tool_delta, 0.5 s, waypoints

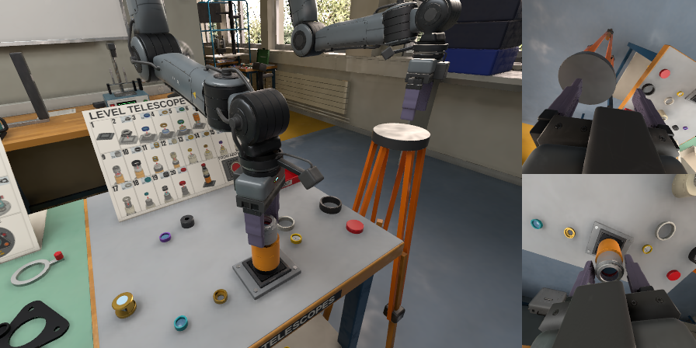R -7 317 373, 0 100 0, 41 0 91, 56. L 383 194 663, 0 100 0, -68 0 -74, 94. Base. Camera 1272, -2 48 88, 100 4 0

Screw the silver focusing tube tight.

R499500499500500418500 L500500499 B500500500
